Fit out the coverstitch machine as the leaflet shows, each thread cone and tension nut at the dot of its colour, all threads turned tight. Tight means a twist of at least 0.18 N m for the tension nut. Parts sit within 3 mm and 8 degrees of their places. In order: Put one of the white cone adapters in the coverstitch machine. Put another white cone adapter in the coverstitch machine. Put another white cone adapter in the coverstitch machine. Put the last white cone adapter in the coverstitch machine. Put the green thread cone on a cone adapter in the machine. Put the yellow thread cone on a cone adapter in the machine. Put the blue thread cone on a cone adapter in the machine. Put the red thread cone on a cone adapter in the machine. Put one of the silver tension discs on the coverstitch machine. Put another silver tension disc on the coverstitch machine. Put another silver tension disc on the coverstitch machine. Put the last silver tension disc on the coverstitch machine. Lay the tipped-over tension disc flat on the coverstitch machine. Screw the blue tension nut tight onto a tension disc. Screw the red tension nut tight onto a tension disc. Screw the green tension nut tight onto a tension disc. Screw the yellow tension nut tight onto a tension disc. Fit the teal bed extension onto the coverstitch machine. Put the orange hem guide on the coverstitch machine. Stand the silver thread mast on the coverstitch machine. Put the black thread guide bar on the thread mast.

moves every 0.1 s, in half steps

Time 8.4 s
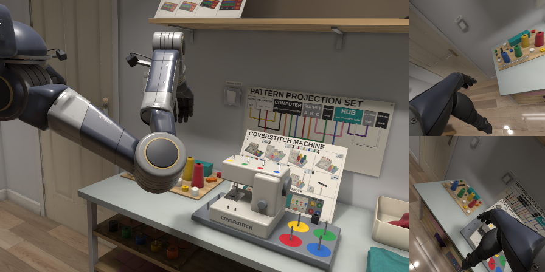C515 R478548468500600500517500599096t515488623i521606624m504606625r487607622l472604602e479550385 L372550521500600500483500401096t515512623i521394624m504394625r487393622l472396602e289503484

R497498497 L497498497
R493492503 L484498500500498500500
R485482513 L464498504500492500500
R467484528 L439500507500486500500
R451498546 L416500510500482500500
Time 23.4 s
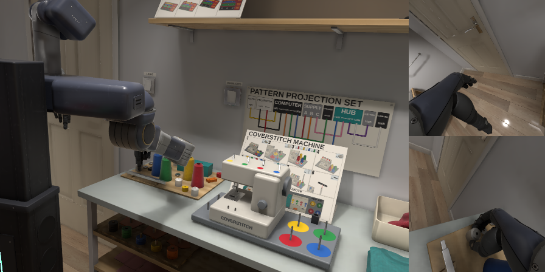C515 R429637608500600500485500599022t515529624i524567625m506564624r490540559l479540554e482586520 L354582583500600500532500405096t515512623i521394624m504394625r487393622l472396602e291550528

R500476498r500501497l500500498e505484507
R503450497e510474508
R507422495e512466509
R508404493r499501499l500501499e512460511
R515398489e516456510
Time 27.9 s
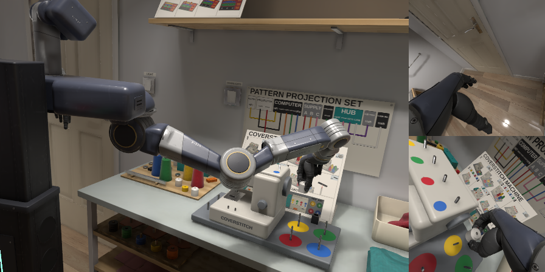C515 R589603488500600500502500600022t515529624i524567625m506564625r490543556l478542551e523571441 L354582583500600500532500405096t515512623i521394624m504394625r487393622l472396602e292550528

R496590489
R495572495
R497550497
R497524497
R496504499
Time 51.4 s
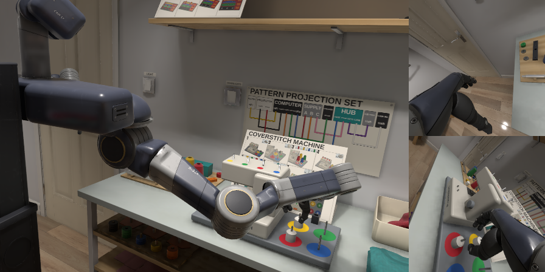C515 R574610464508596527451480585041t515519624i524575625m506575625r490540565l478539558e518580400 L377582567500600500517500401096t515512623i521394624m504394625r487393622l472396602e306550523

R494390489500506502500e510448482
R487392493497506503500l501500501
R477396503495506503500l501500501
R460408524496508501500
R445424545498510502500e502476490
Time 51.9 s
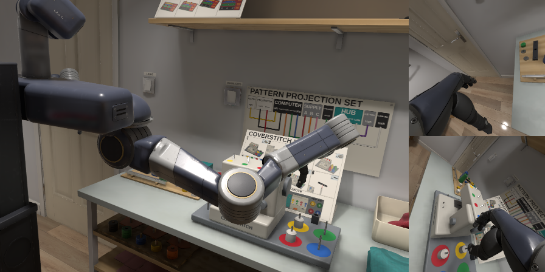C515 R568583467508597524458482589041t515519624i524575625m506575625r490541566l479539560e519569396 L377582567500600500517500401096t515512623i521394624m504394625r487393622l472396602e306550523

R435444563497510503500e501482494
R429464572495510503500
R427476578495510503500
R429484581497510503500e510492519
R428492582497510505500e512488521
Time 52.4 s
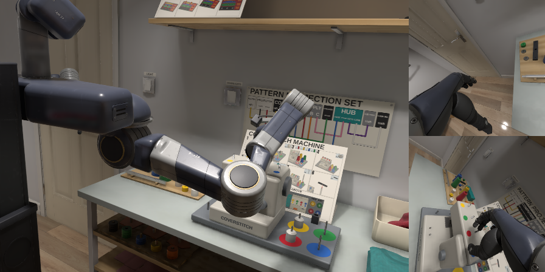C515 R548575488507598518467485593041t515519624i524575625m506575625r490541566l479539560e521566398 L377582567500600500517500401096t515512623i521394624m504394625r487393622l472396602e306550523

R427496582495510505500
R428500582495512503500
R428504582495512503500e518480541
R429508581495512503500
R429512581495512503500
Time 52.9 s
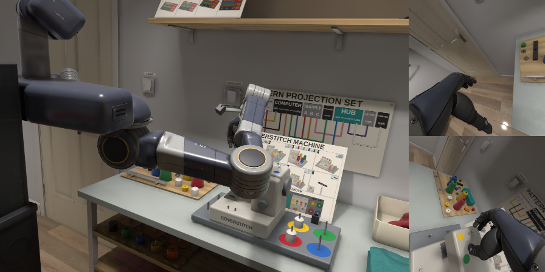C515 R531576509506599512477489597041t515519624i524575625m506575625r490541566l479539560e525560409 L377582567500600500517500401096t515512623i521394624m504394625r487393622l472396602e306550523

R429518581495510503500e516478565
R431522579495510503500e513478570
R432528577497512503500e509486570
R432536575497512503500e504486577
R435542574495510503500
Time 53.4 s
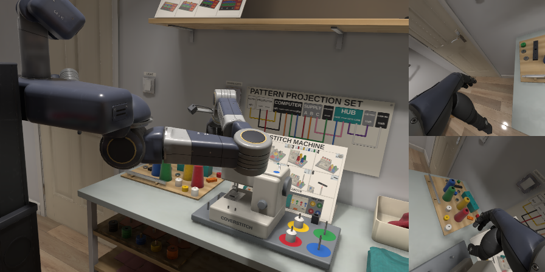C515 R510585533503600506489494599041t515519624i524575625m506575625r490541566l479539560e529555428 L377582567500600500517500401096t515512623i521394624m504394625r487393622l472396602e306550523

R437544572495510503500
R437548572497510503500
R439550571498510502500e483502586
R440554569498508502500
R442558567498508502500
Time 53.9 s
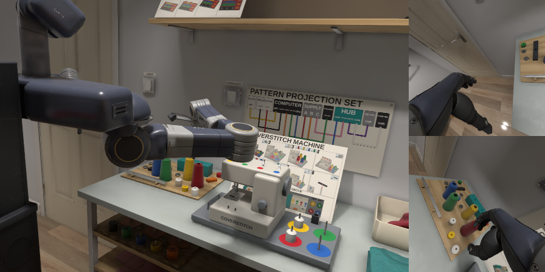C515 R492600553501600502497498600041t515519624i524575625m506575625r490541566l479539560e525556452 L377582567500600500517500401096t515512623i521394624m504394625r487393622l472396602e306549523

R445564566498508502500
R447568562500506502500e463526576
R453574553500504502500e464530562
R464576541500502500500e464538551
R478566524e475532531
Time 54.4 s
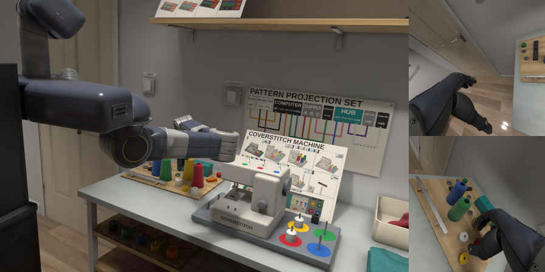C515 R480618568500600499501501600041t515519624i524575625m506575625r490541566l479539560e515564471 L377582567500600500517500401096t515512623i521394624m504394625r487393622l472396602e306550523

R490548510
R498524502
hold
hold
R500498498
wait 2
R500500498
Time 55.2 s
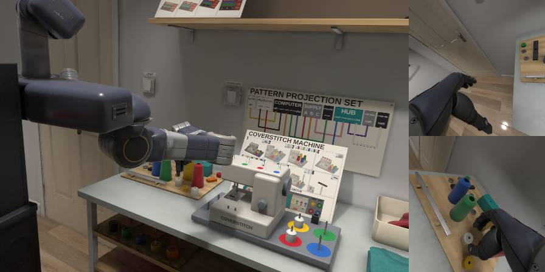C515 R479625570500600500501500600041t515519624i524575625m506575625r490541566l479539560e513567472 L377582567500600500517500401096t515512623i521394624m504394625r487393622l472396602e306550523

R503500497
hold
hold
hold
R500522498
R500544498t500504500i500496500m500496500
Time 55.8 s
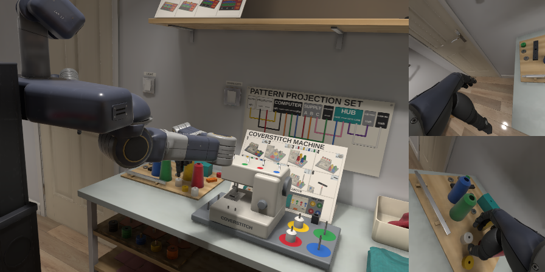C515 R480627570500600500502500600041t515519624i524575625m506575625r490541566l479539560e513569472 L377582567500600500517500401096t515512623i521394624m504394625r487393622l472396602e306550523

R498550498t500512500i500488500m500489500
R500544498m500489500e493516503
R500524498t500501500i499499500m500499500e495508505
Rt501506498i499499499m500499499r500500498l500500499
R498502498t502513496i499497498m500496498r500500497l500500497
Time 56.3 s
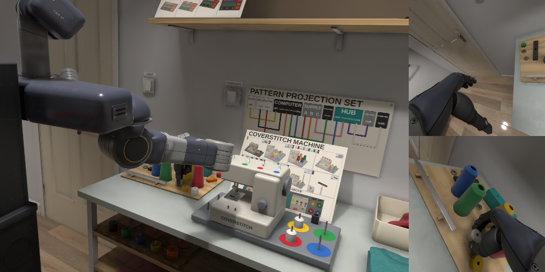C515 R479636569500600500501500600026t515526624i524567625m506568625r490541566l479539560e512573472 L377582567500600500517500401096t515512623i521394624m504394625r487393622l472396602e306550523

Rt502516495i499493498m500493497l501500497
Rt501514496i499493498m500492497r500500497
Ri499492498r500500497l501501498
Rl500500498
Rr500500497l500500498
R501494496l500500498
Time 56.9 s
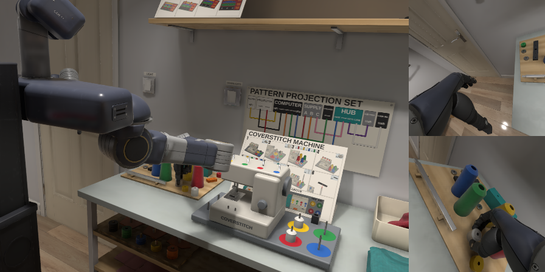C515 R479636570500600500502500600023t515529624i524566625m507567624r490540561l479540555e512573472 L377582567500600500517500401096t515512623i521394624m504394625r487393622l472396602e306550523

R501474496i499493499r500501497l500501498
R504448493
R511428480r500501497l500501498
R519416467500502500500e526456475
R534420450e534456456
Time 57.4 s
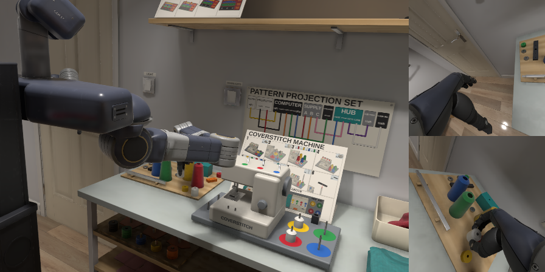C515 R481624567500600500502500600023t515529624i524566625m507567624r490541558l478541552e517566468 L377582567500600500517500401096t515512623i521394624m504394625r487393622l472396602e306550523

R551434436i499493498r500501499l500501499e539468437
R568452433500504500500e537478426
R581466440500510500500
R592474453500514502500
R598478464498516502500e516490448
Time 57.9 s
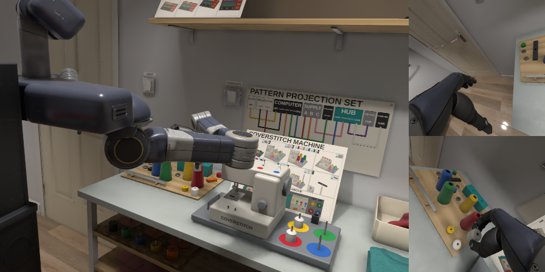C515 R502609550500600501509499600023t515529624i524566625m507567624r490542556l478542551e526561449 L377582567500600500517500401096t515512623i521394624m504394625r487393622l472396602e306550523

R602480473498518500500e510486463
R605482480500518500500e506492475
R606486485500520500500
R604490484500522500500
R604492482500522498500
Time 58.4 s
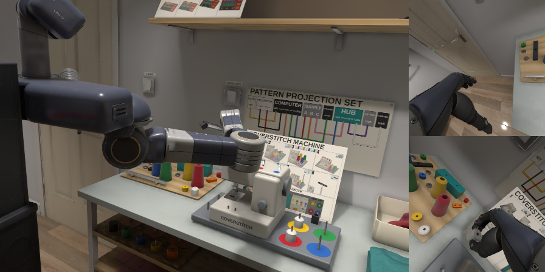C515 R531605545499600500528500596023t515529624i524566625m507567624r490542556l478542551e528559441 L377582567500600500517500401096t515512623i521394624m504394625r487393622l472396602e306550523

R605496480500522498500e501496494
R603500478500522500500e500496498
R602500473500522498500
R601504467500522498500
R598506462500522498500e500502500
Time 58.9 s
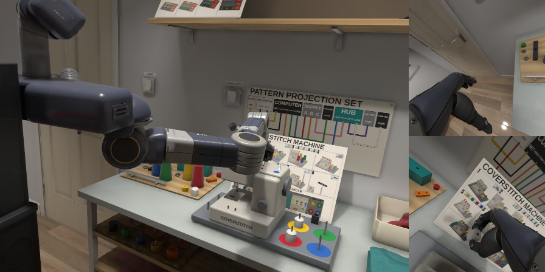C515 R558605539500600500545500589023t515529624i524566625m507567624r490542556l478542551e528560439 L377582567500600500517500401096t515512623i521394624m504394625r487393622l472396602e306550523

R595508458500520500500
R593510449500518500500
R587512441500516498500e501506494
R582510434500516498500e501502488
R574508424500514498500e502502480
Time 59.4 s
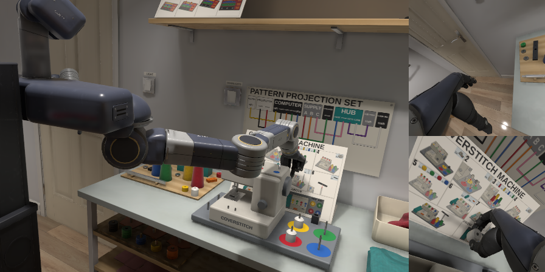C515 R584608525500600500561500580023t515529624i524566625m507567624r490542556l478542551e528561437 L377582567500600500517500401096t515512623i521394624m504394625r487393622l472396602e306550523

R566510416500510500500
R555510410500506500500
R545508406
R537508400
R527508397
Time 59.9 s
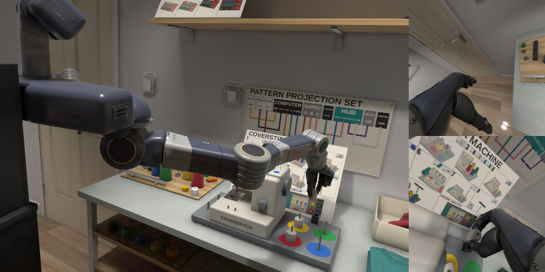C515 R601611501500600500566500575023t515529624i524566625m507567624r490542556l478542551e528564426 L377582567500600500517500401096t515512623i521394624m504394625r487393622l472396602e306550523

R521510398e494506443
R515512405
R508518428
R502520453
R501510478
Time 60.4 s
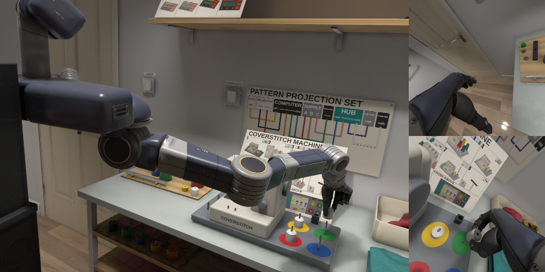C515 R606616476500600500566500575023t515529624i524566625m507567624r490542556l478542551e526567413 L377582567500600500517500401096t515512623i521394624m504394625r487393622l472396602e306550523

hold
R496498499
hold
hold
R498502500502500500500
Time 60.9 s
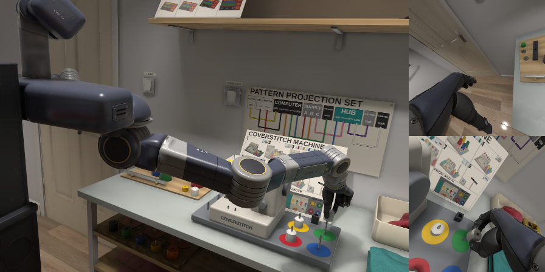C515 R606617475500600500566500575023t515529624i524566625m507567624r490542556l478542551e525568413 L377582567500600500517500401096t515512623i521394624m504394625r487393622l472396602e306550523

R498506500504500499500
R497510497506500499500
R497508497
R498508500
R498510502
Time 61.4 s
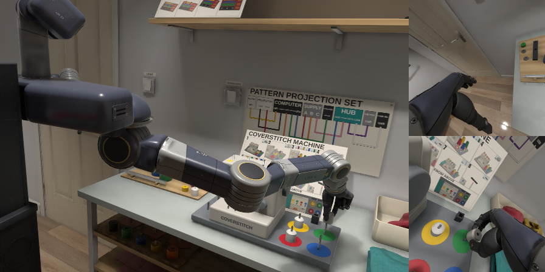C515 R606619475500600504566497575022t515529624i524565625m507567624r490542556l478542551e525570412 L377582567500600500517500401096t515512623i521394624m504394625r487393622l472396602e306550523

R498498500
hold
hold
hold
hold
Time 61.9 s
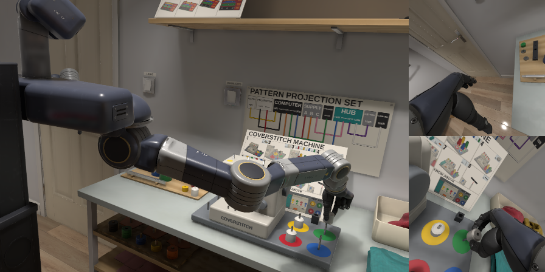C515 R606619475500600503566498575023t515529624i524565625m507567624r490542556l478542551e525570412 L377582567500600500517500401096t515512623i521394624m504394625r487393622l472396602e306550523

hold
R496490499
R494484499
R496486499
hold
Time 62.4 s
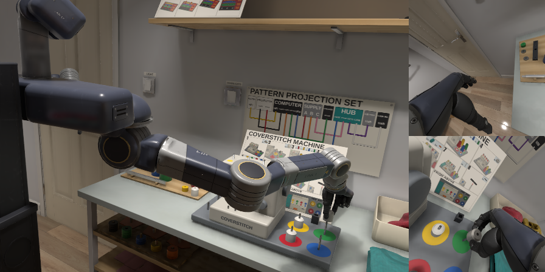C515 R606617475500600503566498575023t515529624i524565625m507567624r490542556l478542551e525569411 L377582567500600500517500401096t515512623i521394624m504394625r487393622l472396602e306550523

hold
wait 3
R496496499
R494496499
hold
hold
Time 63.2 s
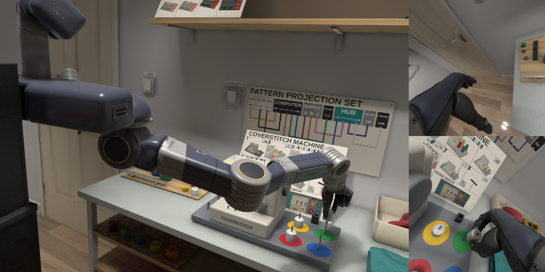C515 R605617475500600503566498575023t515529624i524565625m507567624r490542556l478542551e525569411 L377582567500600500517500401096t515512623i521394624m504394625r487393622l472396602e306550523

R498498500
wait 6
R498502500
R498506500t501513497i499493498m499493499r500501499
R498510500
R498510500
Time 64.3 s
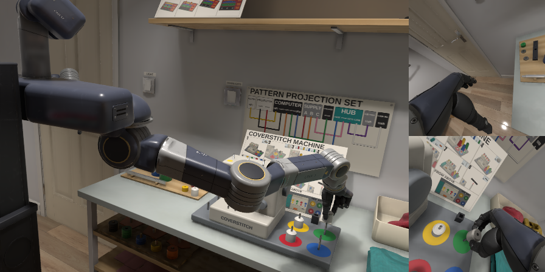C515 R606618476500600503566498575023t515528624i524565625m506567625r490543556l478542551e525570412 L377582567500600500517500401096t515512623i521394624m504394625r487393622l472396602e306550523

R498508500t501515496i499491497m500492497
R498508500
hold
hold
hold
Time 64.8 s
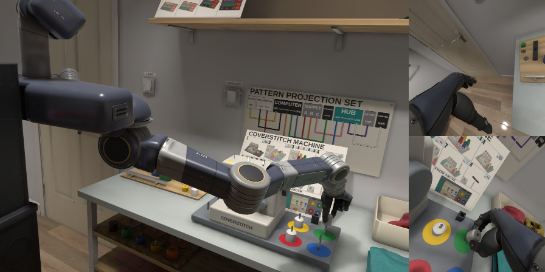C515 R606621476500600503566498575022t514528624i524564625m506566625r490543556l478542551e525571412 L377582567500600500517500401096t515512623i521394624m504394625r487393622l472396602e306550523

R496512499
R496526499
R498534500
R498532500
R498528498
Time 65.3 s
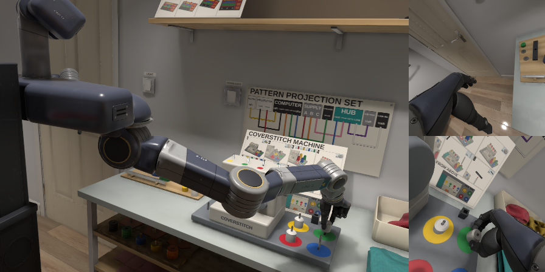C515 R606628476500600503566498575022t514528624i524564625m506566625r490543556l478542551e524575413 L377582567500600500517500401096t515512623i521394624m504394625r487393622l472396602e306550523

R497520497t501512497i499494498m500494498
R496512499t500504499i500498499m500498499
R498504500t500499500i500501500m500501500
Rt500498500i500502500m500502500
Rt500497500i500503500m500503500
